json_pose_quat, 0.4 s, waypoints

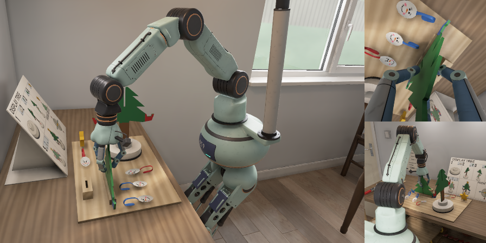R 534 182 884, 2 1 -100, 100 -3 2, 27, tips 0 -21 147, 18 11 146, -19 11 147. Base. Camera 666 949 1372, -42 -82 -39, -90 42 9
{"arm": {"position": [0.534, 0.182, 0.884], "rotation": [0.004, 0.717, 0.697, 0.009], "gripper": 0.027, "thumb": [0.000, -0.021, 0.147], "index": [0.018, 0.011, 0.146], "middle": [-0.019, 0.011, 0.147]}, "base": [0.000, 0.000, 0.000]}

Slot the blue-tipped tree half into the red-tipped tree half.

{"arm": {"position": [0.534, 0.182, 0.881], "gripper": 0.017, "thumb": [0.000, -0.016, 0.147], "index": [0.014, 0.008, 0.146], "middle": [-0.015, 0.008, 0.147]}}
